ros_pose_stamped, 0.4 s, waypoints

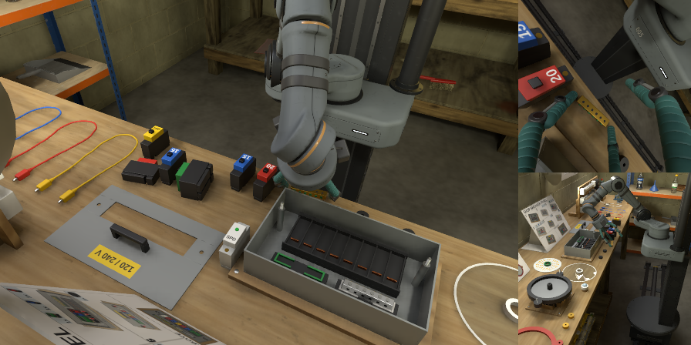R 353 53 875, -63 -9 -77, -76 -12 64, 105. Camera 933 198 1401, -68 -32 -66, -45 89 3
pose: {position: {x: 0.3530, y: 0.0527, z: 0.8747}, orientation: {x: 0.713, y: -0.615, z: -0.224, w: 0.253}}
gripper: {position: 0.1051}

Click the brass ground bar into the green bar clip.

pose: {position: {x: 0.3527, y: 0.0527, z: 0.8749}, orientation: {x: 0.712, y: -0.615, z: -0.224, w: 0.256}}
gripper: {position: 0.0901}
